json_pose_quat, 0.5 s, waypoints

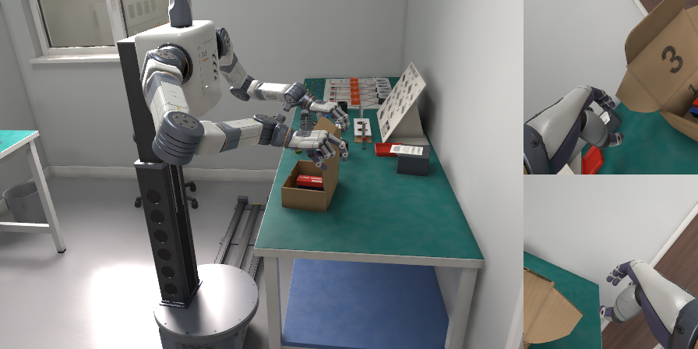R 554 -203 226, 58 8 -81, 82 -7 57, 51, tips 15 14 124, 23 80 126, 6 80 125, -10 40 66, -22 39 60. L 531 202 166, 51 -17 -84, -75 39 -53, 51, tips 15 -13 124, 24 -80 126, 6 -79 126, -10 -41 66, -22 -39 60. Base. Camera 665 -1367 764, -24 86 -44, 97 24 -6
{"right": {"position": [0.554, -0.203, 0.226], "rotation": [0.180, 0.687, 0.659, 0.246], "gripper": 0.051, "thumb": [0.015, 0.014, 0.124], "index": [0.023, 0.080, 0.126], "middle": [0.006, 0.080, 0.125], "ring": [-0.010, 0.040, 0.066], "little": [-0.022, 0.039, 0.060]}, "left": {"position": [0.531, 0.202, 0.166], "rotation": [0.182, -0.507, 0.815, -0.214], "gripper": 0.051, "thumb": [0.015, -0.013, 0.124], "index": [0.024, -0.080, 0.126], "middle": [0.006, -0.079, 0.126], "ring": [-0.010, -0.041, 0.066], "little": [-0.022, -0.039, 0.060]}, "base": [0.000, 0.000, 0.000]}

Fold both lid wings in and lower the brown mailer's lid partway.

{"right": {"position": [0.555, -0.198, 0.187], "ring": [-0.010, 0.039, 0.066], "little": [-0.021, 0.039, 0.060]}, "left": {"position": [0.579, 0.188, 0.183], "rotation": [0.162, -0.624, 0.720, -0.257], "middle": [0.006, -0.080, 0.126], "little": [-0.021, -0.040, 0.059]}}
